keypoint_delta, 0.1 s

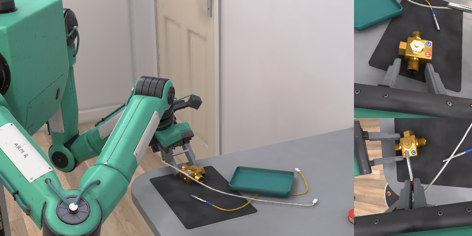R -44 631 1288, 10 92 37, 50 28 -82, 5. L -1 713 1383, 38 64 -66, -86 -1 -50, 45. Camera 730, -1 38 92, 100 3 0

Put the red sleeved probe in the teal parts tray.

R512500503504503492499500499 L498488504
